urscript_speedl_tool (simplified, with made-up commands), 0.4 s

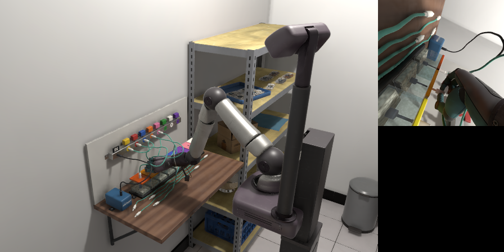R -205 880 1471, -79 26 56, -59 -6 -80, 0, tips 18 35 106, 19 56 108, 7 45 63, -10 43 56, -22 42 51. Base. Camera 1854, 0 41 91, 100 0 0

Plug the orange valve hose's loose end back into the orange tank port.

speedl(in_tool([0.017, -0.001, 0.004, 0.00, 0.00, 0.00]), a=5)
rq_move(255)
set_thumb([0.000, 0.000, 0.000])
set_index([0.000, 0.000, 0.000])
set_middle([0.000, 0.000, 0.000])
set_ring([0.000, 0.000, 0.000])
set_little([0.000, 0.000, 0.000])
set_base([0.000, 0.000, 0.000])
